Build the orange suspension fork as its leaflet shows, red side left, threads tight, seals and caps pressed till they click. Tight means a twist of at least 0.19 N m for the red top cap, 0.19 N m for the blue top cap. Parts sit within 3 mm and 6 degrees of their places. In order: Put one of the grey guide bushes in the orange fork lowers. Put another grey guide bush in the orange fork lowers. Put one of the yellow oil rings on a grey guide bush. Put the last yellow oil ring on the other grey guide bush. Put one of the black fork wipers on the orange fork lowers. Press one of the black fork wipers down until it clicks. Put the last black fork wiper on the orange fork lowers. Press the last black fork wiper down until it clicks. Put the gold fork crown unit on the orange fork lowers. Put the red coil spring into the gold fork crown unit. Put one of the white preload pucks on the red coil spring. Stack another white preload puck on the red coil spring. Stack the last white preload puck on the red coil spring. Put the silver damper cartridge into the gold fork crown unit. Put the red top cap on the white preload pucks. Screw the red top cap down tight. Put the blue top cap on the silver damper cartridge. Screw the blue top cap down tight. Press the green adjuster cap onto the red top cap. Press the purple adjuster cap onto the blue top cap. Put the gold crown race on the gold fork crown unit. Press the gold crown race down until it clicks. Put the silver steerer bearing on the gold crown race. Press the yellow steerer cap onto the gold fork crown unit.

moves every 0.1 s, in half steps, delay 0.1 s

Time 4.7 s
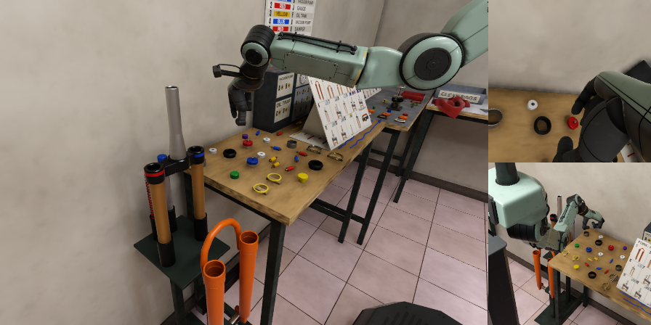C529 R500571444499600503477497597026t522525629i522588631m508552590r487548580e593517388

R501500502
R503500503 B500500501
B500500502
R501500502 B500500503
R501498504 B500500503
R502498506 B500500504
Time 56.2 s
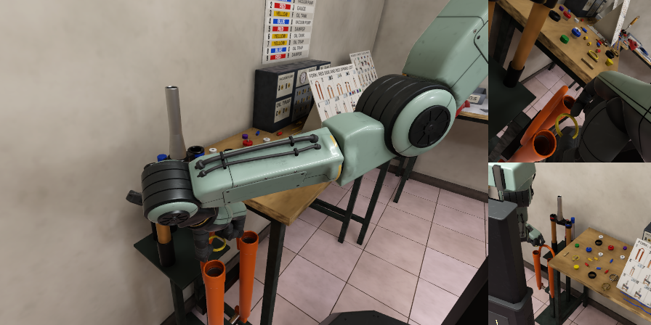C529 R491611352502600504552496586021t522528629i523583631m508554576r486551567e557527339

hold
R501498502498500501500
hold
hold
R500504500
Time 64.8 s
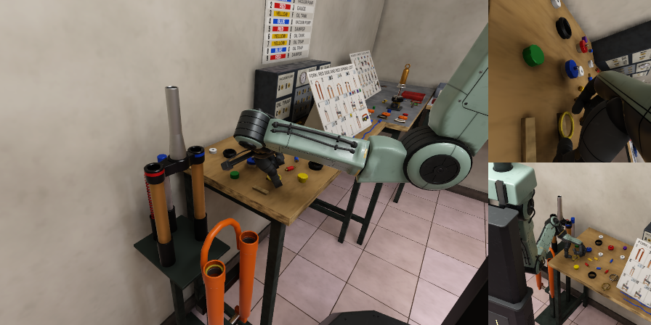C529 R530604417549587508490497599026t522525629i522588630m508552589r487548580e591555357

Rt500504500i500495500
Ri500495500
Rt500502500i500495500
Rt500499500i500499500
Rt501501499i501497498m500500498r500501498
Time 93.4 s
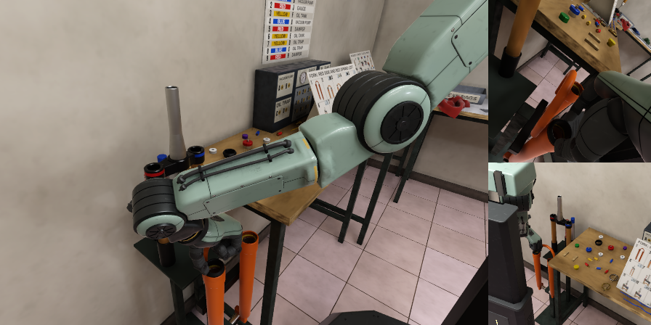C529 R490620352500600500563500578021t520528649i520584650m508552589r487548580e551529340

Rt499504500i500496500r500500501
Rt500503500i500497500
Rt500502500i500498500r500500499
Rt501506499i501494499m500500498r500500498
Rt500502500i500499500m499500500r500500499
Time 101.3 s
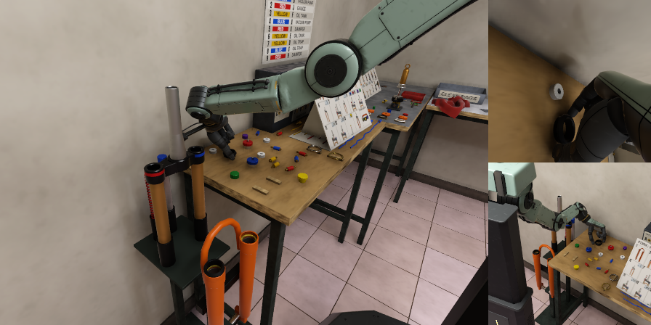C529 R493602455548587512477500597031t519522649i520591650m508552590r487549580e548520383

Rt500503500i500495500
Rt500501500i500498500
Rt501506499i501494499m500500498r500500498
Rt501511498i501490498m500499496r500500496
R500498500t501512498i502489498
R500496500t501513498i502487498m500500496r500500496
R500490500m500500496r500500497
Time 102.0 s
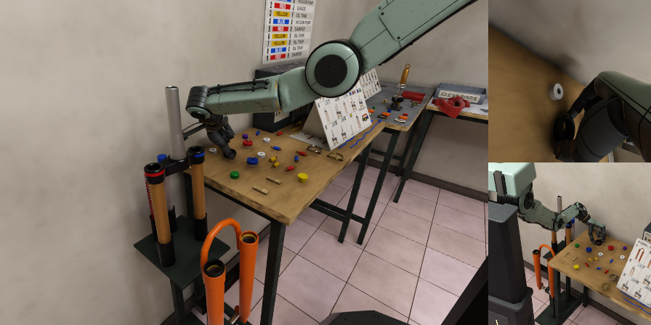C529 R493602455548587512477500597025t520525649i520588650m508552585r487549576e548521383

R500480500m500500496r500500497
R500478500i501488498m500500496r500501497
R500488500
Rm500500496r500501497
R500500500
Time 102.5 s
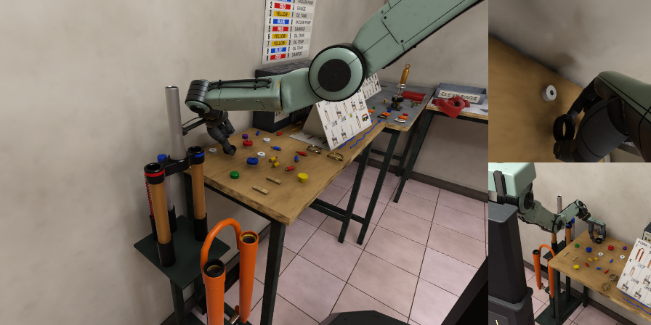C529 R493598455548587512477500597025t520525649i520587650m508552579r487550571e549522383

Rm500501497r500501497
R504492495
R513478486498498501500
R523470479499498503500m500501499r500501499
R526466477500498504500
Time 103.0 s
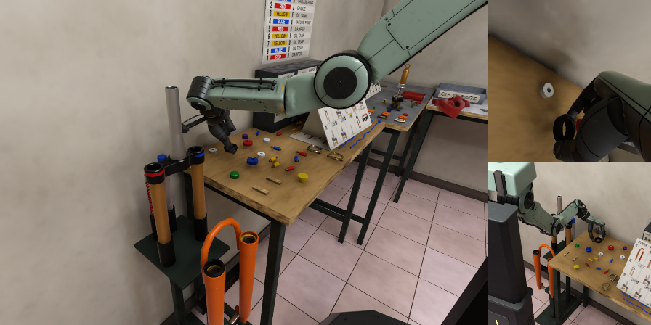C529 R494595453547587512476500597026t520525649i520587650m508553576r487551568e552525381

R529470466497498504500
R533476448497498504500
R535480438498498505500
R535484426498498505500
R538490414496498505500
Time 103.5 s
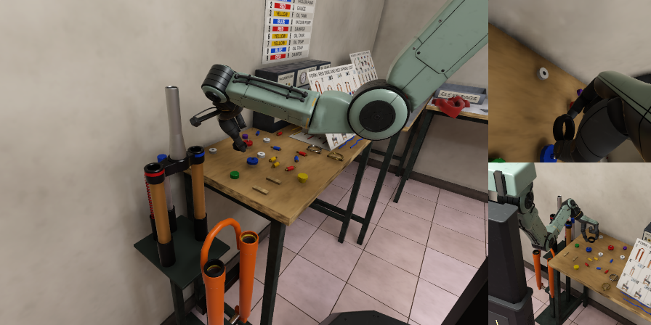C529 R503588440542590512473500596026t520525649i520587650m508554576r486552567e568537371

R535496404496498505500
R530502400497500504500
R526508397497500504500
R524512396
R521516396497502499500
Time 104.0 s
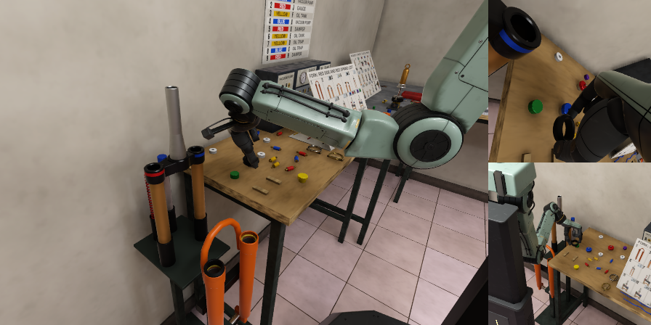C529 R511588413536592511471500596026t520525649i520587650m508554576r486552567e584545359

R516520396497504499500
R510528397498506496500
R504534398499508494500
R493546406500512491500
R482560421501516488500
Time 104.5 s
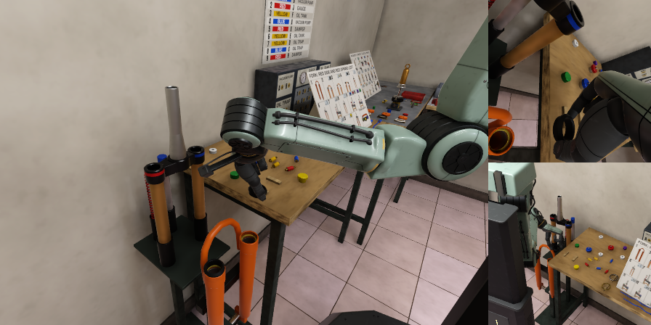C529 R514595384539592510476500597026t520525649i520587650m508554576r486552567e589546352

R480564459501516488500
R478564496501514488500
R482558512500512491500
R490550510500506496500
R496544502500502500500
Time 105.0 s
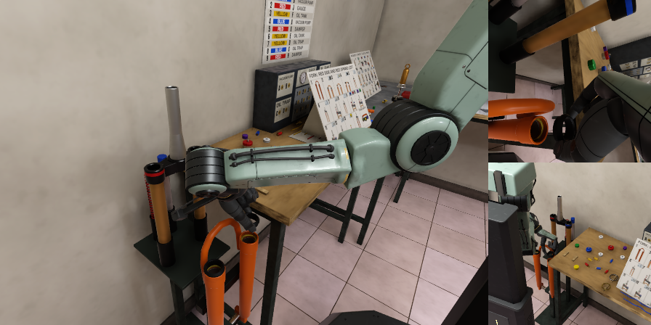C529 R509612378550587505489500599026t520525649i520587650m508554576r486552567e573541350

R499538494
R501530490500500500500
R502516495500500500500
hold
hold
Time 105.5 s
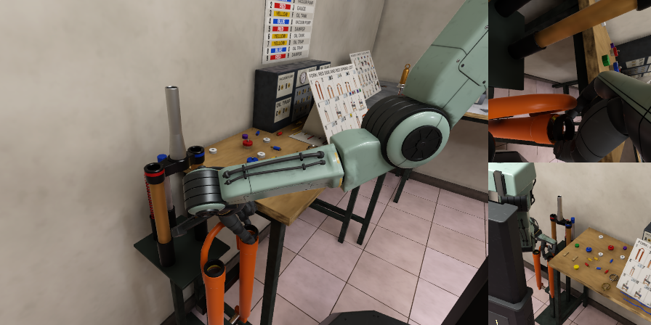C529 R509620377550586505490500599026t520525649i520587650m508554576r486552567e568539349

R500504500
R500512500
R500512500
R500512500
R500510500
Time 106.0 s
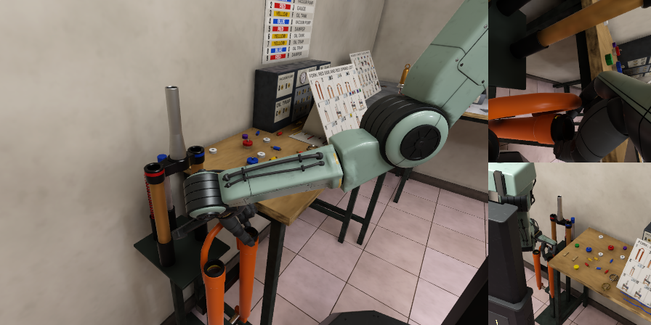C529 R509623377550586505489500599026t520525649i520587650m508554576r486552567e567539349

R501508502
R500506500
hold
hold
Rt501509498i501490498
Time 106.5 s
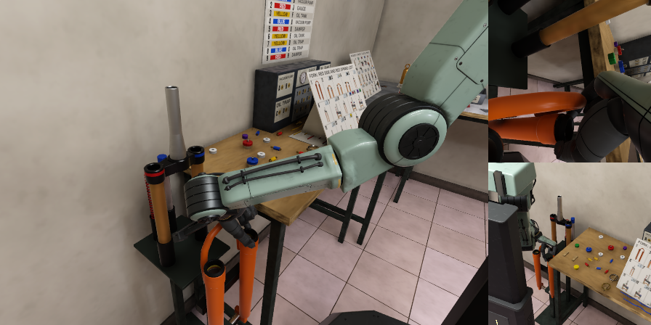C529 R509624377550586505490500599026t519526649i519588650m508554576r486552567e567538349

Rt501503500i501497500
Rt500499500i500501500
hold
Rt500499500i500501500
hold
Rt500497500i500503500
Rt500496500i500504500
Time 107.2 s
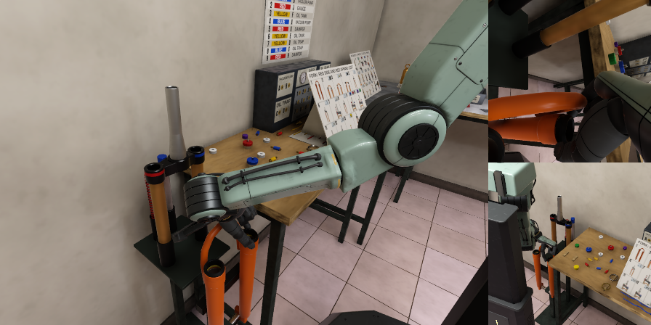C529 R509624377550587505489500599029t518524649i519590650m508554576r486551567e567538349

Ri500503500m500500501r500499501
Rt501498500i500501500m500499507r500498506
Ri500499500
R500496500m500500507r500499507
R500492500m500500507r500499506
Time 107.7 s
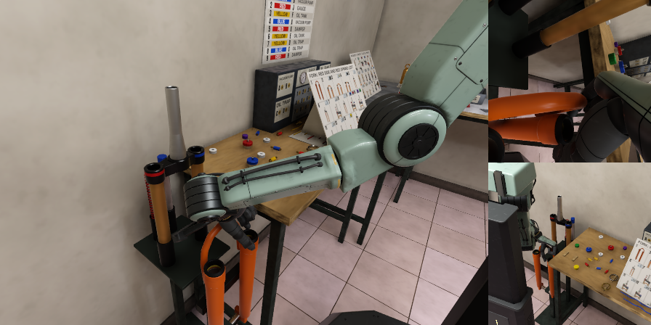C529 R509624377550587505489500599034t519520649i519593650m508552581r487550572e567538349

R500484500m500500506r500499505
R500476500m500500504r500499503
R500482500r500500502
Rm500500501
hold
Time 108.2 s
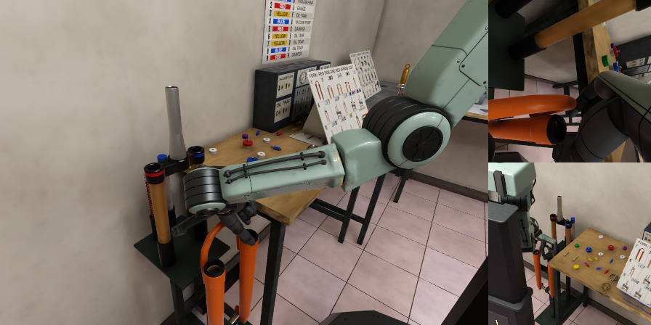C529 R509620377550587505489500599034t519520649i519593650m508553589r487548579e569539349

hold
Rt500503500i500496500
Rt500507500i500493500
Rt501510500i501490500
Rt500511500i501490500
Rt500503499i500496499r500500499
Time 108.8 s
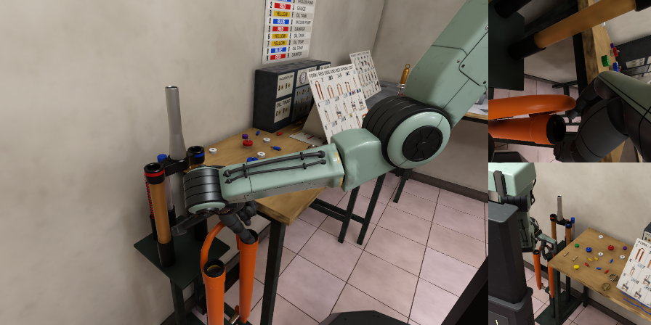C529 R509620377550587505489500599022t519528649i520584650m508552589r487548580e568539349

Rt500499500i500499500r500499500
Rt500501500i500498500r500500501
Rr500500501
Rt500501500i500499500
Rt501505499i501495499m500500499r500500498
Rt500501500i500499500m499500500r500500499
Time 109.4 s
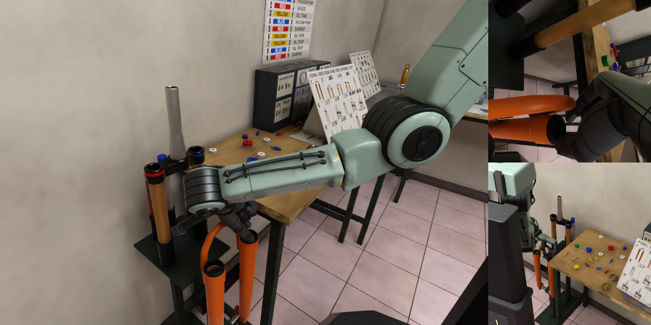C529 R509620377550587505489500599014t520532648i521579650m508552589r487548580e568539349

Rt500502500i500498500
Rt500505499i500495499m500500498r500500498
Rt500499500i499500500m500500501r500500501
Rt500499501i500502501
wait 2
R500502500
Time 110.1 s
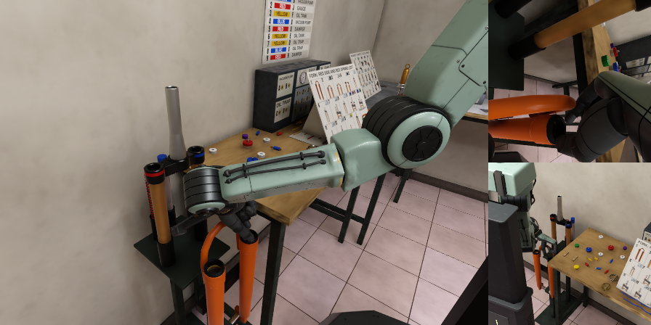C529 R509620377550587505489500599013t520534649i521578650m508552590r487548580e568539349

R500506500
R500510500
R500510500
R500510500
R500510500i499500499
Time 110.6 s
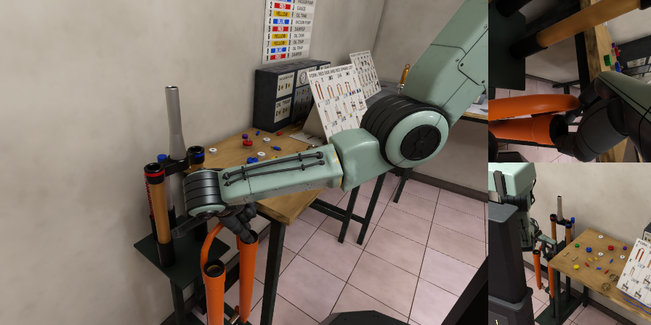C529 R509621377550586505490500599013t519534649i521579651m508552590r487548580e567539349

Rt500500499
hold
hold
Rt501501500
R502502499t501506499i501495499m500500498r500500498
R502494499t501507499m500499496r500500497
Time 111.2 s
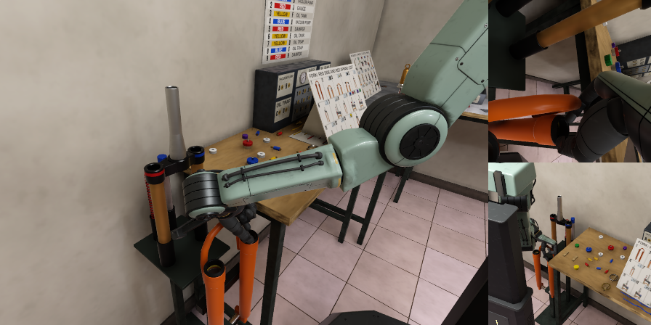C529 R509622377550586506490499599013t519534648i520579650m508553590r487548580e567539349

R500484500r500500496
R500472500t500496501i500501501m500500501r500500502
R502472499i499504501r500500503
hold
R500498500
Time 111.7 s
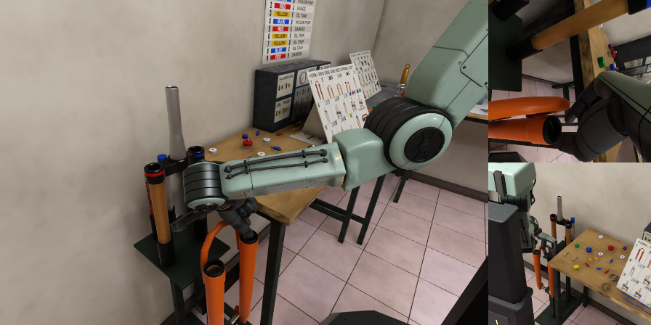C529 R509616377550587505489500599011t520535648i521578650m508552589r487548580e570540349

Rm500500501
hold
R500496500
R500484500e500484500
R500468500e500466500
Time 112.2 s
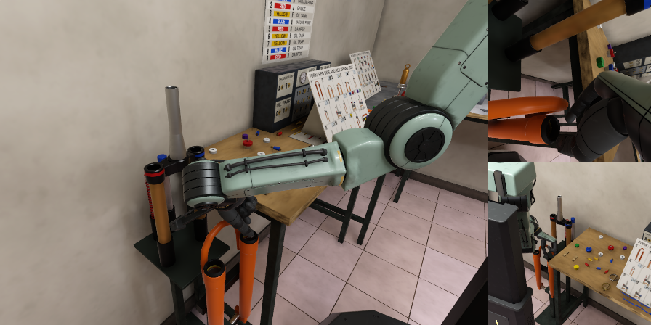C529 R509616377550587505489500599013t519534649i520579650m508552590r487548580e570540349

R500456500e502458499
R500448500e504460500
R503454501e503462501
R503460501e500460500
R500460500e500458500
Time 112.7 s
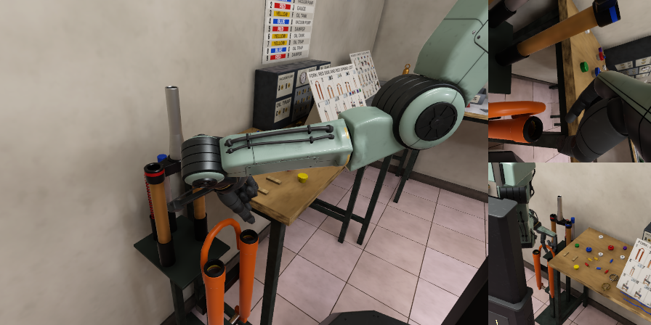C529 R509603377550587505489500599013t519534649i520579650m508552590r487548580e570527349

R497460499e498458501
R500462500e498460501
R500470500e497460499
R500486500e496470500
hold
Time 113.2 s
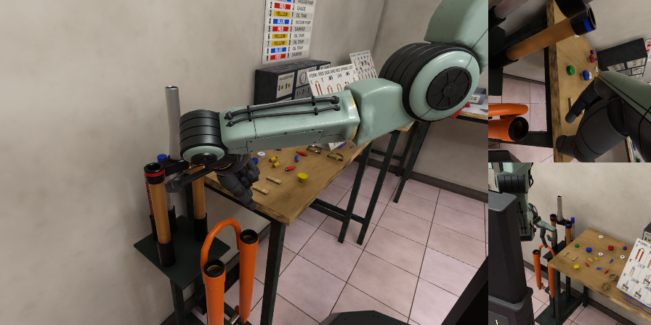C529 R509593377550587505489500599013t519534649i520579650m508552590r487548580e569517349

R500500500
hold
hold
hold
Rt500497501i500504501m500500503
Rt500484502i500514502m499504520
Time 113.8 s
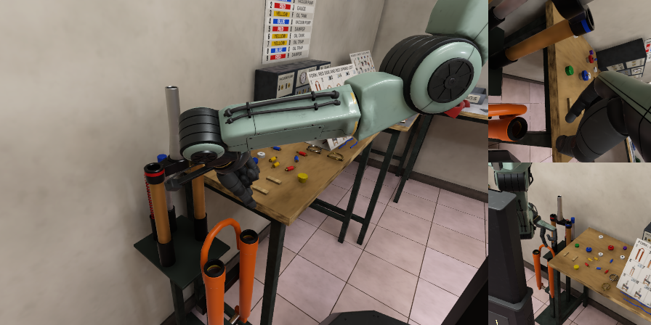C529 R509593377550587505489500599013t519534649i520579650m508552590r487548580e569517349

Rt500473502i505527503m498526547
Rt500462499i508536499m499552553
Rt501471498i507529497m501560536
Ri506518496m502542512
Rt500492498m502521500
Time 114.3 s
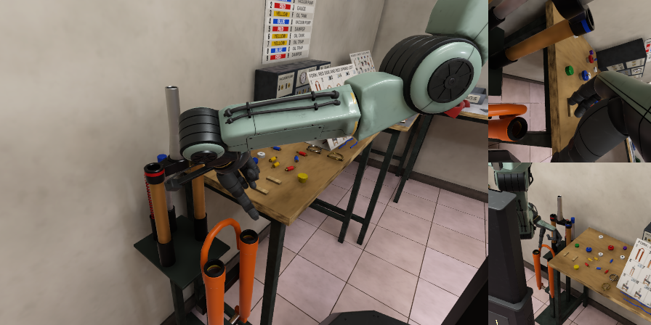C529 R509593377550587505489500599103t520492649i528621650m507608650r487548580e569517349

Rm501512499
hold
R498498501t500502501i500501500m500497501
R485474510500496504500t500506501i500497500m500491500
R468442522499490510500t500509501i500493500m500488500
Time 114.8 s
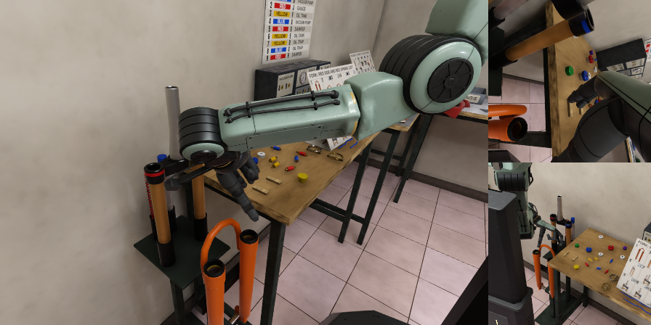C529 R507591378549587506488500599112t520489648i530621650m508619650r487548580e570517349

R462430532495480516500t500511501i500491500m500489500
R461434537494474523500i500491499m500489500
R461436541494470526500t500506499i500490500m500489500
R456432549491464530500t499504498i500490500m500489500
R451432552486460533500t499507499i500490500m500489500
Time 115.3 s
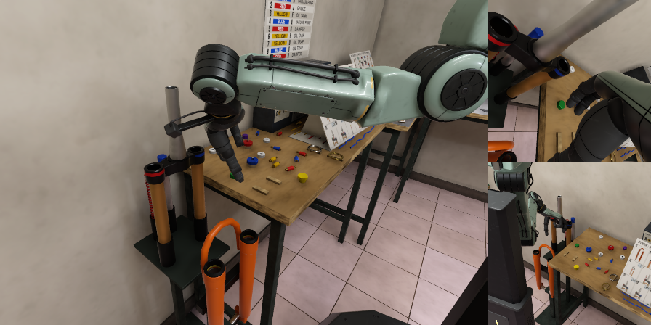C529 R496574387529595509466501594084t520502649i530607650m508603650r487548580e578520352

R448436551484458534500t500509500i500489500m500490500
R447440549481458533500t500510500i500489500m500495500
R447442545479460532500t500511500i500495500m500497500
R450446538475460529500t500510500i500496500
R453452530474462528500t500501500m500497500r500500499
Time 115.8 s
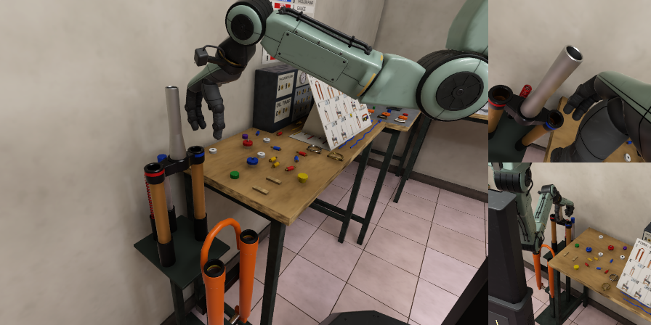C529 R481557400498600497432501573057t519516649i530593650m508592650r487548580e586522358

R455458522475462525500t500499500m500499500r500500499
R459462513473462521500t500502500r500500501
R464466506469462519500i500498500m500499500r500500501
R470474498466462516500t500501500i501500500m500501500
R476486490467462515500t500501500m500501500
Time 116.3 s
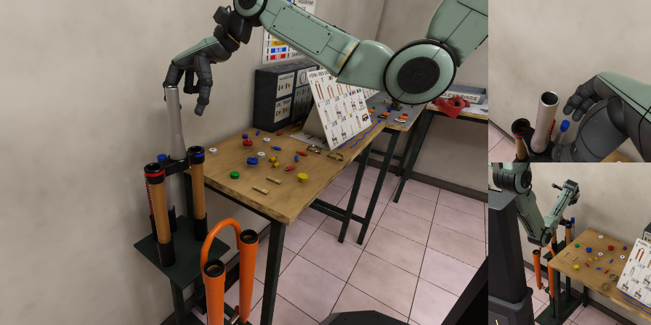C529 R468546402485592464408501540051t519520649i531590650m508590650r487548580e577518372

R483512482476474511500t500502500i500501500m500501500
R488536474488490504500
R493548470496498500500
R494546472498500501500
R496526484
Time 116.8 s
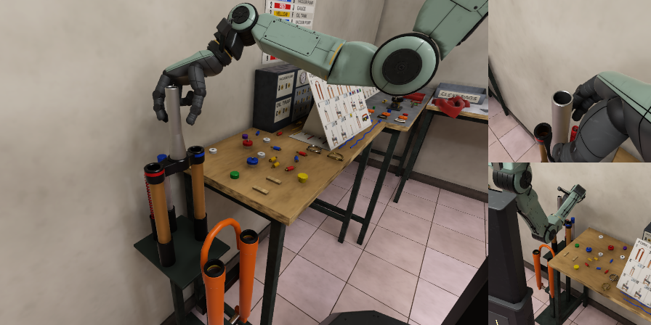C529 R465553396486587452404500528050t520522649i531591650m508591650r487548580e575517374

hold
R501502502
hold
hold
hold
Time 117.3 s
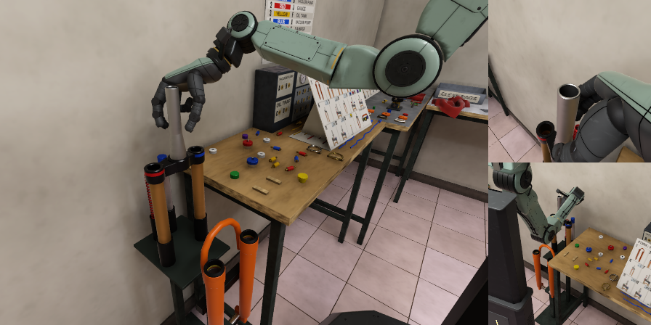C529 R465555395486587452404500528050t520522649i531591650m508591650r487548580e576517373

Rt500504500i500496500m500496500
Rt500505500i500494500m500495500
Rt500505500i500494500m500495500
Rt500504500i500494500m500495500
Rt500504500i500494500m500495500
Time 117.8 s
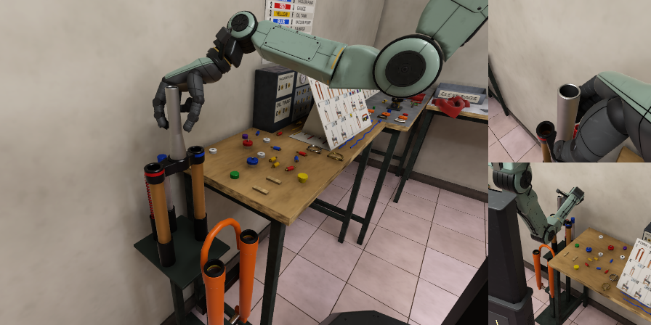C529 R465555395486587452404500528040t520526649i531585650m508586650r487548580e576517373

Rt500504500i500494500m500495500
Rt500505500i500494500m500495500
Rt500505500i500494500m500495500
Rt500505500i500494500m500495500
Rt500502500i500499500m500495500
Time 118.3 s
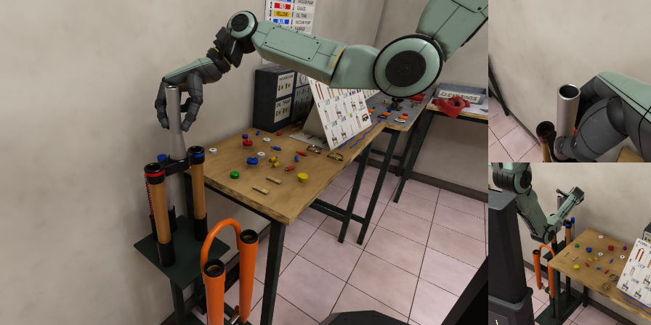C529 R465555395486587452404500528024t520533649i531576651m508577650r487548580e576517373

Rt500500499m500495500
Rm500495500
Rt500508499i499494499m500498499r500500499
Rt501520496i499489497m500494497r500500497
Rt501521495r500500496
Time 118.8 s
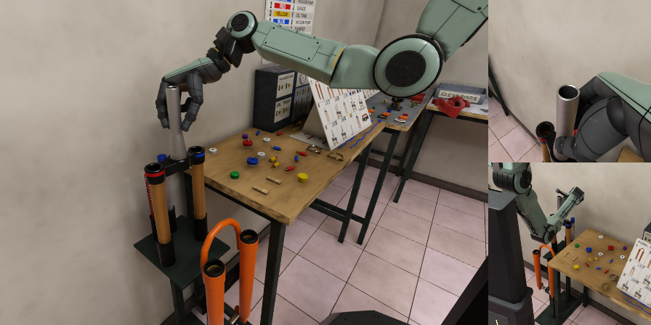C529 R465555395486587452404500528021t519534649i531575651m508573650r487548579e576517373

R500498500t502524493i498487496m499491496r500500496
Rm499490495r500500496
R500492500t503525492i497485495m499488495r500500497
R500484500t503526492r500500497
R500474500t504528491i498484495m499488495r500501497
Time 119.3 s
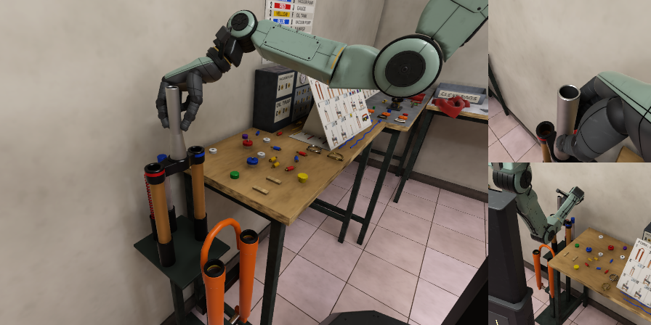C529 R465555395486587452404500528020t519535649i531574651m508573650r487548573e576517373

R500462500t505531489i498483494m499486494r500501497
R501456502t505533488i497482493m500485493r500501497
R501462502r500501497
R501476502r500501498
Rt506533488r500502498
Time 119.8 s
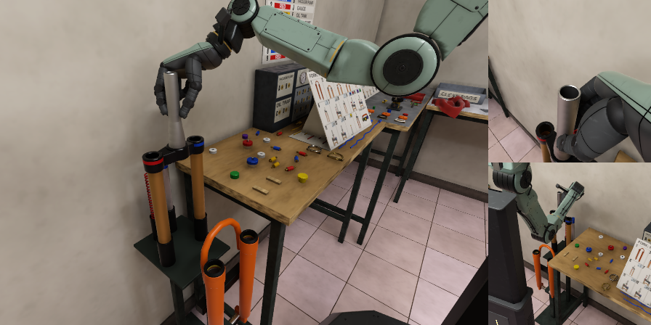C529 R465547395486587453404500529019t518535649i531573650m508573650r487550568e575517373

hold
hold
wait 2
R502488499
R502480499
R503468501
